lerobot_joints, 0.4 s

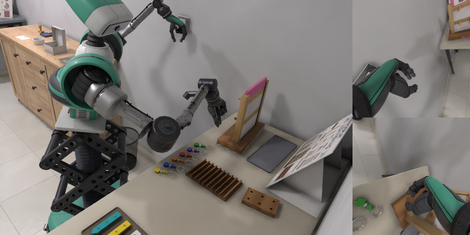R joints 70 33 -62 97 54 -75 -22, 570 -80 93, 28 -36 -89, 37 90 -25, 19, tips 15 30 124, 24 64 125, 6 64 125, -10 40 66, -22 39 59. L joints 27 74 22 112 79 -95 14, 445 424 331, 6 -2 -100, -100 5 -6, 21, tips 15 -29 124, 24 -65 125, 7 -65 125, -10 -40 66, -22 -39 59. Torso joints 229. Base. Camera 192 -1067 738, 16 84 -52, 99 -14 6
{"right_j1.pos": 69.7, "right_j2.pos": 33.0, "right_j3.pos": -62.4, "right_j4.pos": 97.1, "right_j5.pos": 53.8, "right_j6.pos": -75.3, "right_j7.pos": -22.4, "right_grip.pos": 20, "right_thumb_x.pos": 14.9, "right_thumb_y.pos": 29.7, "right_thumb_z.pos": 124.2, "right_index_x.pos": 24.3, "right_index_y.pos": 63.5, "right_index_z.pos": 125.2, "right_middle_x.pos": 6.5, "right_middle_y.pos": 64.0, "right_middle_z.pos": 124.9, "right_ring_x.pos": -10.1, "right_ring_y.pos": 40.1, "right_ring_z.pos": 65.7, "right_little_x.pos": -21.5, "right_little_y.pos": 38.7, "right_little_z.pos": 59.5, "left_j1.pos": 27.2, "left_j2.pos": 74.0, "left_j3.pos": 22.4, "left_j4.pos": 111.6, "left_j5.pos": 78.9, "left_j6.pos": -94.7, "left_j7.pos": 13.7, "left_grip.pos": 22, "left_thumb_x.pos": 15.1, "left_thumb_y.pos": -28.9, "left_thumb_z.pos": 124.2, "left_index_x.pos": 23.7, "left_index_y.pos": -65.0, "left_index_z.pos": 125.3, "left_middle_x.pos": 6.7, "left_middle_y.pos": -65.0, "left_middle_z.pos": 125.1, "left_ring_x.pos": -10.1, "left_ring_y.pos": -40.4, "left_ring_z.pos": 66.2, "left_little_x.pos": -21.6, "left_little_y.pos": -39.5, "left_little_z.pos": 59.2, "t1.pos": 229.5, "forward.pos": 0.0, "left.pos": 0.0, "turn_left.pos": 0.0}

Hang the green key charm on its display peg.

{"right_j1.pos": 58.1, "right_j2.pos": 45.2, "right_j3.pos": -50.5, "right_j4.pos": 99.8, "right_j5.pos": 78.8, "right_j6.pos": -71.1, "right_j7.pos": -25.6, "right_grip.pos": 20, "right_thumb_x.pos": 15.0, "right_thumb_y.pos": 30.0, "right_thumb_z.pos": 124.2, "right_index_x.pos": 24.3, "right_index_y.pos": 63.6, "right_index_z.pos": 125.1, "right_middle_x.pos": 6.5, "right_middle_y.pos": 64.1, "right_middle_z.pos": 124.9, "right_ring_x.pos": -10.1, "right_ring_y.pos": 40.2, "right_ring_z.pos": 65.6, "right_little_x.pos": -20.7, "right_little_y.pos": 38.6, "right_little_z.pos": 58.7, "left_j1.pos": 27.2, "left_j2.pos": 74.0, "left_j3.pos": 22.4, "left_j4.pos": 111.6, "left_j5.pos": 78.9, "left_j6.pos": -94.6, "left_j7.pos": 13.7, "left_grip.pos": 22, "left_thumb_x.pos": 15.3, "left_thumb_y.pos": -29.0, "left_thumb_z.pos": 124.3, "left_index_x.pos": 23.3, "left_index_y.pos": -64.6, "left_index_z.pos": 125.3, "left_middle_x.pos": 6.7, "left_middle_y.pos": -64.5, "left_middle_z.pos": 125.0, "left_ring_x.pos": -10.1, "left_ring_y.pos": -40.5, "left_ring_z.pos": 65.7, "left_little_x.pos": -21.5, "left_little_y.pos": -39.5, "left_little_z.pos": 59.0, "t1.pos": 229.5, "forward.pos": 0.0, "left.pos": 0.0, "turn_left.pos": 0.0}
